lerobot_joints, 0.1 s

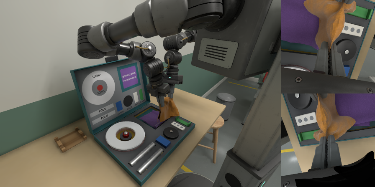R joints 75 -10 -103 97 -69 -4 88, 301 96 167, -24 14 -96, 93 30 -19, 2. L joints 69 39 -107 136 -63 -27 107, 274 177 150, -10 -25 -96, -93 -31 18, 3. Torso joints 898. Base. Camera -225 582 546, 77 -43 -47, -48 -88 2
{"right_j1.pos": 75.5, "right_j2.pos": -9.6, "right_j3.pos": -103.4, "right_j4.pos": 97.1, "right_j5.pos": -69.2, "right_j6.pos": -4.3, "right_j7.pos": 88.3, "right_grip.pos": 2, "left_j1.pos": 68.9, "left_j2.pos": 38.9, "left_j3.pos": -106.9, "left_j4.pos": 135.6, "left_j5.pos": -63.1, "left_j6.pos": -27.4, "left_j7.pos": 107.0, "left_grip.pos": 3, "t1.pos": 898.5, "forward.pos": 0.0, "left.pos": 0.0, "turn_left.pos": 0.0}

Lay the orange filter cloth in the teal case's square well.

{"right_j1.pos": 74.9, "right_j2.pos": -11.8, "right_j3.pos": -103.4, "right_j4.pos": 95.6, "right_j5.pos": -69.2, "right_j6.pos": -4.7, "right_j7.pos": 88.8, "right_grip.pos": 1, "left_j1.pos": 68.2, "left_j2.pos": 41.7, "left_j3.pos": -107.1, "left_j4.pos": 136.6, "left_j5.pos": -62.7, "left_j6.pos": -27.5, "left_j7.pos": 104.9, "left_grip.pos": 0, "t1.pos": 898.5, "forward.pos": -0.1, "left.pos": 0.0, "turn_left.pos": 0.0}
